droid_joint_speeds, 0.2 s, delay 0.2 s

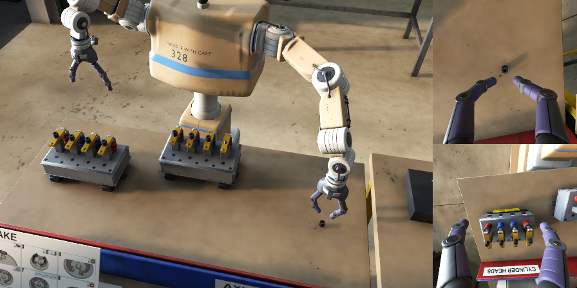R joints 143 43 -116 119 -83 37 69, 325 -305 299, 0 0 -100, 0 100 0, 126, tips 0 -74 146, 0 74 147. L joints 100 49 -132 49 -66 27 -5, 422 568 73, 0 -1 -100, 16 99 -1, 29, tips 0 23 146, 0 -23 146. Torso joints 505. Base. Camera 1322 510 1142, -69 -24 -68, -34 94 1

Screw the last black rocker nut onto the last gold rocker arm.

[0.00, 0.00, 0.00, 0.00, 0.00, 0.00, 0.00, 0.00, 0.000, 0.000, 0.000, 0.000, 0.000, 0.000, -0.03, -0.03, -0.02, -0.07, 0.01, 0.06, -0.02, 0.76, 0.000, 0.000, 0.000, 0.000, 0.000, 0.000, 0.000, 0.000, 0.000, 0.00]
